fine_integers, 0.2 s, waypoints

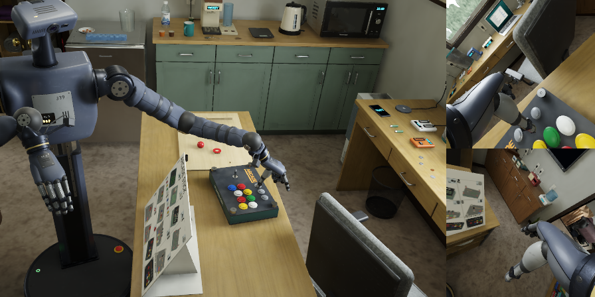R 500 -34 352, 0 0 -100, 97 26 0, 96, tips 15 -12 123, 21 106 124, 4 106 125, -13 107 122, -28 104 102. L 415 734 110, 0 0 -100, -47 -88 0, 72, tips 15 12 123, 15 -106 123, 6 -44 76, -10 -40 66, -22 -39 60. Base. Camera 1470 -32 1130, -74 38 -55, 41 91 7
49972,-3396,35226,19096,24911,37,9600,1495,-1206,12306,2111,10565,12424,395,10632,12532,-1254,10668,12163,-2814,10436,10223,41525,73395,11044,-30435,7605,5,7184,1468,1185,12305,1517,-10616,12336,643,-4382,7613,-996,-4027,6579,-2151,-3872,5969,0,0,0

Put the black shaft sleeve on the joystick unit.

49970,-3398,35224,19096,24912,42,9600,1492,-1200,12307,2112,10562,12425,393,10631,12533,-1256,10666,12164,-2815,10434,10224,41526,73391,11040,-30436,7606,-3,7134,1475,1192,12304,1504,-10610,12337,635,-4339,7481,-1001,-4024,6554,-2128,-3869,5975,-2,1,1
